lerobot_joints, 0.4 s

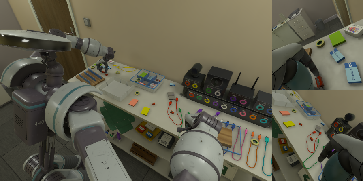R joints 103 120 -87 125 110 -47 -34, 392 -567 199, 1 -1 -100, 87 50 0, 46, tips 21 13 153, 21 103 154, 8 55 93. L joints -59 139 53 79 80 -89 147, 765 449 22, -1 1 -100, 30 -95 -1, 20, tips 22 -30 153, 23 -85 155, 8 -54 93. Torso joints 465. Base. Camera -162 -666 943, 60 46 -65, 58 -82 -5
{"right_j1.pos": 102.9, "right_j2.pos": 119.9, "right_j3.pos": -87.0, "right_j4.pos": 125.0, "right_j5.pos": 109.7, "right_j6.pos": -47.4, "right_j7.pos": -33.6, "right_grip.pos": 38, "right_thumb_x.pos": 21.4, "right_thumb_y.pos": 12.6, "right_thumb_z.pos": 153.5, "right_index_x.pos": 21.4, "right_index_y.pos": 102.9, "right_index_z.pos": 154.5, "right_middle_x.pos": 8.2, "right_middle_y.pos": 54.6, "right_middle_z.pos": 93.2, "left_j1.pos": -59.0, "left_j2.pos": 138.6, "left_j3.pos": 52.5, "left_j4.pos": 79.3, "left_j5.pos": 79.7, "left_j6.pos": -89.2, "left_j7.pos": 146.9, "left_grip.pos": 16, "left_thumb_x.pos": 21.8, "left_thumb_y.pos": -29.8, "left_thumb_z.pos": 153.0, "left_index_x.pos": 22.7, "left_index_y.pos": -85.2, "left_index_z.pos": 154.8, "left_middle_x.pos": 8.3, "left_middle_y.pos": -54.4, "left_middle_z.pos": 93.0, "t1.pos": 464.5, "forward.pos": 0.0, "left.pos": 0.0, "turn_left.pos": 0.0}

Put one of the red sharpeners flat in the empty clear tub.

{"right_j1.pos": 102.8, "right_j2.pos": 119.8, "right_j3.pos": -87.1, "right_j4.pos": 124.9, "right_j5.pos": 109.7, "right_j6.pos": -47.3, "right_j7.pos": -33.6, "right_grip.pos": 38, "right_thumb_x.pos": 21.4, "right_thumb_y.pos": 12.1, "right_thumb_z.pos": 153.5, "right_index_x.pos": 21.3, "right_index_y.pos": 102.7, "right_index_z.pos": 154.5, "right_middle_x.pos": 8.6, "right_middle_y.pos": 54.6, "right_middle_z.pos": 93.0, "left_j1.pos": -59.3, "left_j2.pos": 138.7, "left_j3.pos": 52.5, "left_j4.pos": 79.0, "left_j5.pos": 79.7, "left_j6.pos": -89.0, "left_j7.pos": 146.9, "left_grip.pos": 17, "left_thumb_x.pos": 21.8, "left_thumb_y.pos": -29.9, "left_thumb_z.pos": 153.3, "left_index_x.pos": 22.6, "left_index_y.pos": -85.1, "left_index_z.pos": 154.6, "left_middle_x.pos": 8.2, "left_middle_y.pos": -54.3, "left_middle_z.pos": 93.3, "t1.pos": 464.8, "forward.pos": -0.1, "left.pos": -0.1, "turn_left.pos": 0.0}
